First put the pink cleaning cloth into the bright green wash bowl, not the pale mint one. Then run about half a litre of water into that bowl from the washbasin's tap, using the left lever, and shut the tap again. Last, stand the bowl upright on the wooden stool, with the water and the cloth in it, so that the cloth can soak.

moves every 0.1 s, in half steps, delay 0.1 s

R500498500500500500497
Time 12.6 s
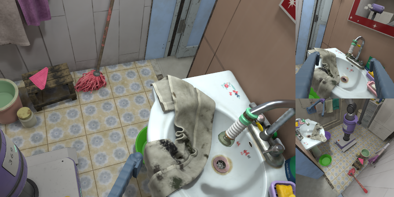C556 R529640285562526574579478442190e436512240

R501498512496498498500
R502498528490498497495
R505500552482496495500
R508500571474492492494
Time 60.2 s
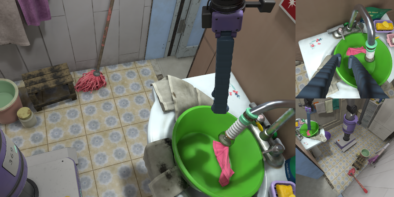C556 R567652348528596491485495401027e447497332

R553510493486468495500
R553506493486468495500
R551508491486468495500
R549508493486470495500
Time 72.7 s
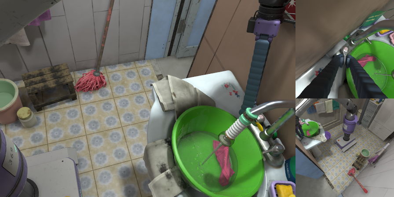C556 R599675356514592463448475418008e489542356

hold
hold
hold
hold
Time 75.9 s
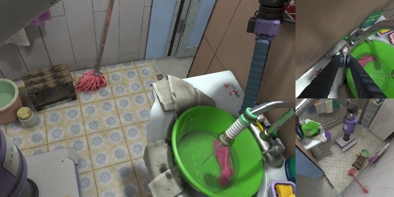C556 R599675356514592463448475418008e489542356

hold
hold
hold
hold
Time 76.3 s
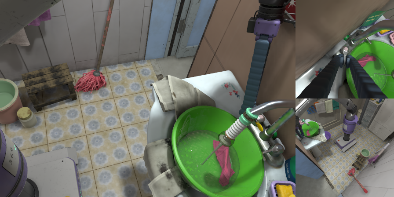C556 R599675356514592463448475418008e489542356

hold
hold
hold
hold
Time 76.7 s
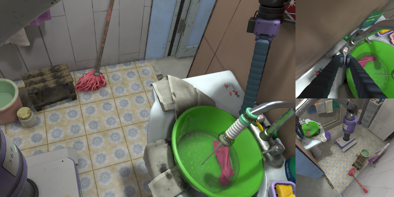C556 R599675356514592463448475418008e489542356

hold
hold
hold
hold
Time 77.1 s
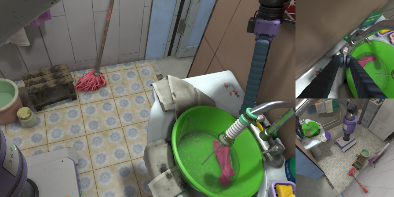C556 R599675356514592463448475418008e489542356

hold
hold
hold
hold
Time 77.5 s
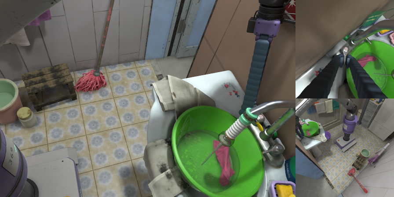C556 R599675356514592463448475418008e489542356

hold
hold
hold
hold
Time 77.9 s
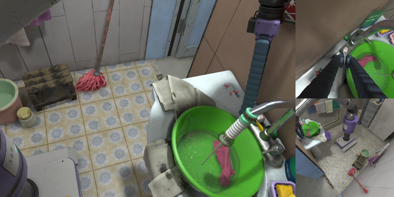C556 R599675356514592463448475418008e489542356

hold
hold
hold
hold
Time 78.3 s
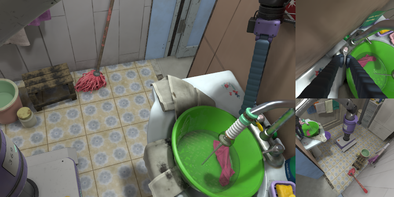C556 R599675356514592463448475418008e489542356

hold
hold
hold
hold
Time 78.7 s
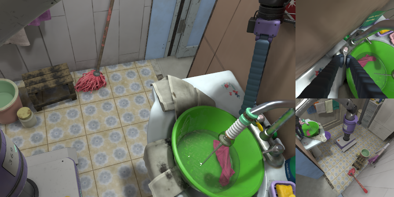C556 R599675356514592463448475418008e489542356

hold
R502504498500492502500
R500504496500486502500
R498504492500478500500
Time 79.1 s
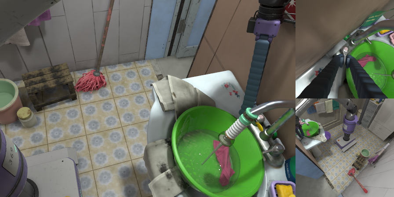C556 R599675356514592464449475418008e489542356

R499504490500472502500
R499504488498468502500
R499504486498466502500
R499504486498464502500
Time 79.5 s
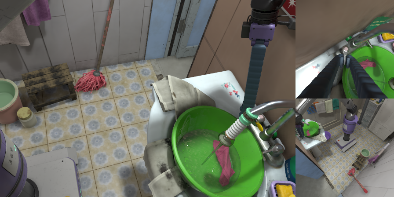C556 R598675354521592467465476410008e483533353

R501504486496464504500
R503504486496464504500
R503504486496464502500
R505504486498464502500
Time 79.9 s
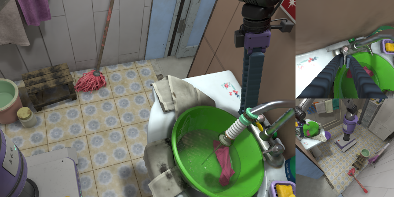C556 R597675351529592474489476404008e478524347

R505504486498466502500
R507504486496466502500
R507504486496466500500
R507504488496470500500
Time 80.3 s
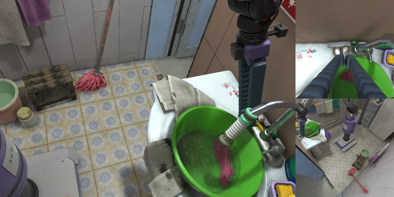C556 R598675348534592482514476404008e474519341

R507504490498474500500
R506504492496480500500
R506504492494484500500
hold
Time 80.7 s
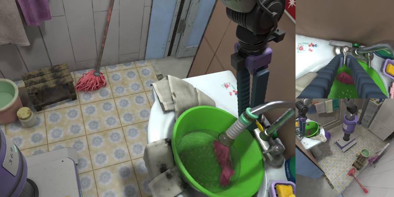C556 R598675346537592489531477408008e472516336

R506504492498492500500
hold
hold
R504502492498494500513
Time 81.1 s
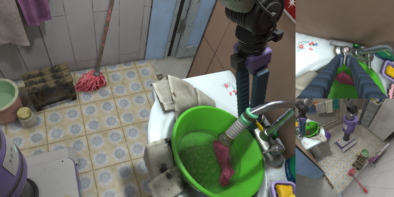C556 R598675346537592489533476409009e472516336

R504500492498494500517
R500498494
R496492500
R494488500
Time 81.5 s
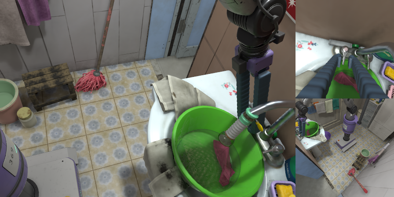C556 R599675346537592489535476410026e472516335

R494486502
R488472505
R482458505500502500500
R467440508502508500500
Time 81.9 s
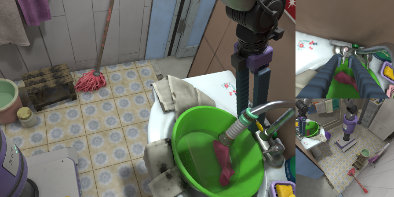C556 R598672346537592489535475410026e470514335

R455432511504514500503
R445438509510522501500
R440456504514530503500
R442474503514532505500
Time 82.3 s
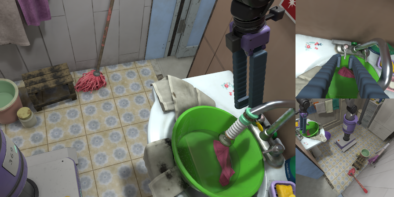C556 R589660348537592489526478406029e460506335

R442480503514532505500
R444482501514532505500
R444482499514532505504
R446482501514534505500
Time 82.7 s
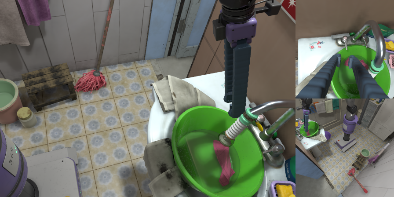C556 R577655348533594490502489401029e452500333

R444482501512534505505
R444482501512534505500
R444484501512532507500
R446484499512532507500
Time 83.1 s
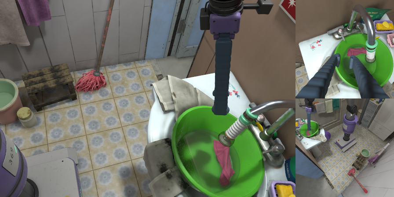C556 R565652349529595491477498403035e444495332

R446482499512534505503
R446484495510534505500
R450488491510534505500
R459494488510532505500
